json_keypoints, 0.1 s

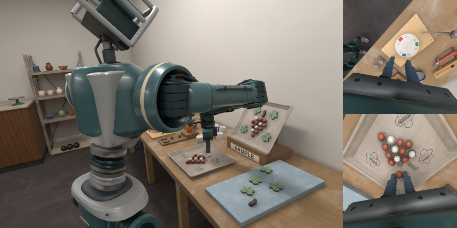R 462 -66 68, 0 0 -100, 84 54 0, 19. L 591 460 222, 1 -1 -100, 99 17 1, 30. Base. Camera -326 -569 528, 70 66 -27, 66 -75 -8
{"right": {"points": [462.1, -66.1, 187.9, 445.2, -76.0, 67.9, 478.0, -55.1, 67.9]}, "left": {"points": [589.8, 461.0, 342.2, 615.3, 464.5, 222.4, 566.1, 456.0, 222.1]}, "base": [0.0, 0.0, 0.000]}

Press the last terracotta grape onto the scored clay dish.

{"right": {"points": [461.7, -60.9, 176.0, 446.0, -70.0, 56.0, 476.3, -50.4, 56.0]}, "left": {"points": [589.8, 460.6, 342.1, 615.2, 464.2, 222.3, 566.0, 455.6, 222.0]}, "base": [0.1, 0.1, 0.000]}
